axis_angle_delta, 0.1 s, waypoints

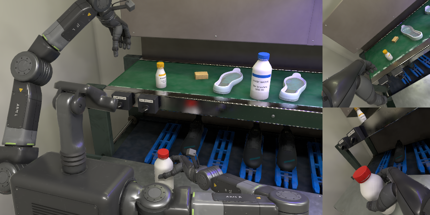R 403 -128 100, -8 90 -43, 100 9 0, 68, tips 15 4 124, 21 87 125, 4 88 125, -13 87 122, -28 84 109. L 502 53 530, 0 0 -100, -100 0 0, 79, tips 15 1 124, 21 -93 125, 4 -93 125, -12 -93 122, -28 -96 107. Camera -506 -449 854, 84 30 -45, 32 -95 -4

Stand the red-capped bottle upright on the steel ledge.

right position: 0.1 -0.9 0.3; rotation: 0.23 0.87 0.44 0.1; gripper: 7.9; thumb: 0.1 -0.7 0.0; index: 0.0 0.8 0.0; middle: 0.0 0.9 0.0; ring: 0.0 0.9 0.0; little: 0.0 0.8 -0.1
left position: 0.0 0.0 0.0; rotation: -0.59 -0.81 0.01 0.1; gripper: 6.5; thumb: 0.0 -1.0 0.1; index: 0.0 0.4 0.0; middle: 0.0 0.0 0.0; ring: 0.0 0.1 0.0; little: 0.0 0.1 0.1
